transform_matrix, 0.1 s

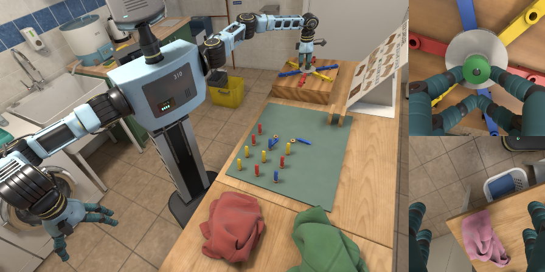R 360 -441 258, 0 0 -100, 0 100 0, 112, tips 19 -66 131, 19 66 131, -19 66 131, -19 -66 131. L 132 755 126, -1 0 -100, 64 -77 0, 21, tips 19 18 130, 19 -19 131, -19 -5 127, -19 5 127. Base. Camera 802 -257 776, -66 32 -68, 58 79 -19
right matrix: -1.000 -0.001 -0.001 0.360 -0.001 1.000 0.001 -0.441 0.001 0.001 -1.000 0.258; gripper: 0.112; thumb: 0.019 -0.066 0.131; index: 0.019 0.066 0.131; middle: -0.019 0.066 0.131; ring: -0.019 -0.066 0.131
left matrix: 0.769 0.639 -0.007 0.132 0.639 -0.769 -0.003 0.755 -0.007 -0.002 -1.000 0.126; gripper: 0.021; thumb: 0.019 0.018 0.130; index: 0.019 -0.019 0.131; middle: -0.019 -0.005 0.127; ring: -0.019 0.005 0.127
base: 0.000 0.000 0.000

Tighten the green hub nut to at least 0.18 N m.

right matrix: -1.000 -0.001 -0.001 0.360 -0.001 1.000 0.000 -0.440 0.001 0.000 -1.000 0.258
left matrix: 0.773 0.634 -0.003 0.134 0.634 -0.773 0.001 0.757 -0.002 -0.003 -1.000 0.126; gripper: 0.007; thumb: 0.018 -0.010 0.116; index: 0.019 0.021 0.106; middle: -0.019 0.022 0.108; ring: -0.019 -0.021 0.108
base: 0.000 0.000 -0.001
